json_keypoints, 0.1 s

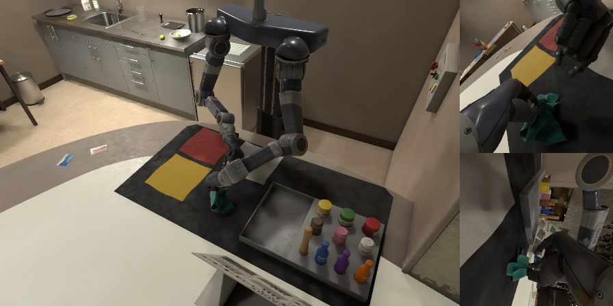R 402 155 94, 79 18 -58, -15 98 10, 20, tips 15 22 125, 16 72 126, 7 43 74, -10 40 66, -22 39 60. L 508 199 72, 0 0 -100, -5 100 0, 0, tips 14 -44 124, 16 -60 126, 7 -45 63, -10 -43 56, -22 -42 51. Base. Camera 1011 797 989, -51 -53 -67, -69 72 -4
{"right": {"points": [307.2, 133.5, 163.7, 405.3, 135.6, 91.8, 399.1, 175.2, 95.8], "thumb": [15.4, 22.2, 124.5], "index": [15.6, 71.6, 126.0], "middle": [6.5, 43.4, 74.4], "ring": [-10.0, 39.9, 66.0], "little": [-21.7, 39.1, 59.6]}, "left": {"points": [508.2, 199.1, 192.3, 507.3, 209.2, 72.3, 508.4, 189.2, 72.3], "thumb": [14.2, -44.4, 124.1], "index": [15.8, -59.8, 125.8], "middle": [6.7, -45.0, 62.6], "ring": [-10.0, -42.6, 55.7], "little": [-21.7, -41.9, 50.8]}, "base": [0.0, 0.0, 0.000]}

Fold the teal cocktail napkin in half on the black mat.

{"right": {"points": [309.9, 149.6, 154.2, 408.9, 152.4, 83.5, 402.0, 192.3, 87.1], "thumb": [15.2, 22.3, 124.5], "index": [15.5, 71.3, 126.0], "middle": [6.5, 43.4, 74.5], "ring": [-10.0, 40.0, 65.6], "little": [-21.4, 39.2, 59.5]}, "left": {"points": [508.6, 198.8, 192.3, 507.4, 208.9, 72.4, 508.4, 188.9, 72.3], "thumb": [17.6, -65.0, 114.8], "index": [19.4, -37.5, 117.1], "middle": [6.6, -45.0, 62.5], "ring": [-10.6, -42.1, 55.9], "little": [-21.0, -41.7, 51.0]}}
